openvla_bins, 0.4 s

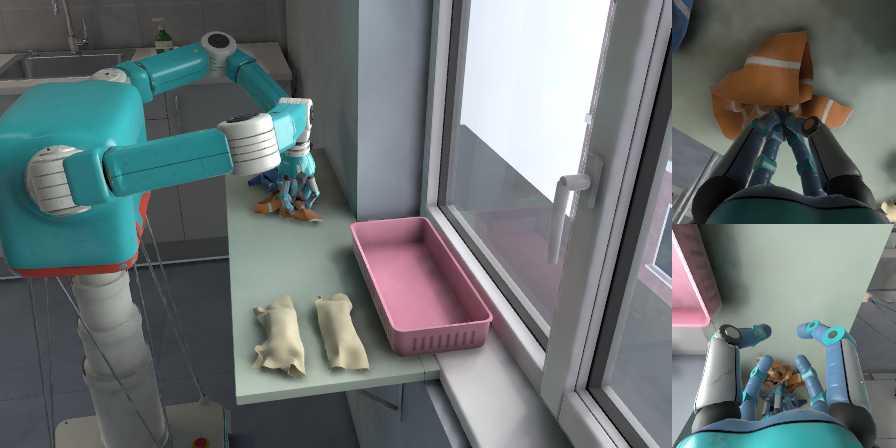R -88 -54 1421, -1 84 54, -82 -31 48, 42, tips 0 -27 123, 28 0 123, 0 28 123, -27 0 123. L -120 -85 1685, -1 89 46, 97 -11 24, 0, tips 0 6 125, 8 0 127, 0 -7 128, -5 0 124. Base. Camera 768, -1 -88 -47

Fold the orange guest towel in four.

128 128 128 128 128 128 85 128 128 128 128 128 128 128 128 128 128 128 128 127 105 113 128 128 128 0 128 128 128 128 128 128 128 128 128 128 128 128 128 128 128
